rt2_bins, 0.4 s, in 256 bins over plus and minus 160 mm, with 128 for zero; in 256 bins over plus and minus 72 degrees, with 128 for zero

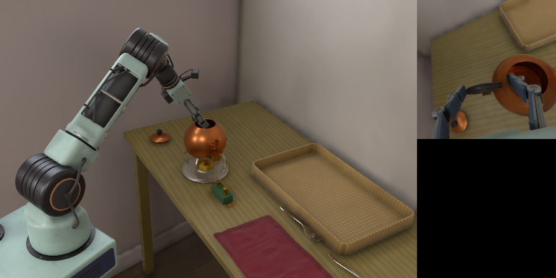R 722 169 178, 52 -18 -83, -46 -88 -10, 101. Base. Camera -384 -739 935, 68 53 -51, 62 -79 1

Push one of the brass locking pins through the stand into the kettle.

0 126 129 131 128 128 128 59 128 128 128
